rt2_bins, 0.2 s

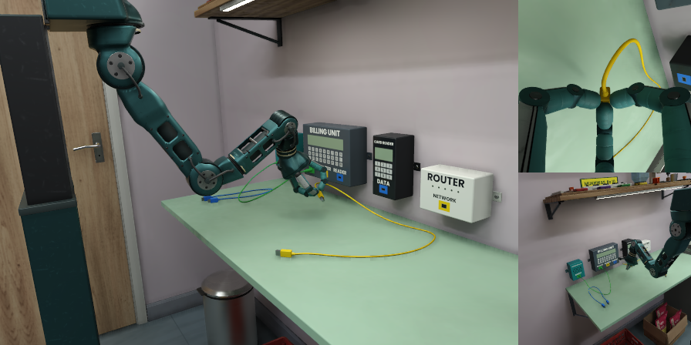R 590 -68 80, 52 -31 -79, 24 -84 48, 5, tips 0 -14 137, 13 8 137, -3 2 133. Base. Camera -71 -1052 420, 42 88 -22, 90 -44 -6

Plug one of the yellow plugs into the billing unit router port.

0 134 137 130 121 115 153 255 128 128 128 128 128 128 128 128 128 128 128 128
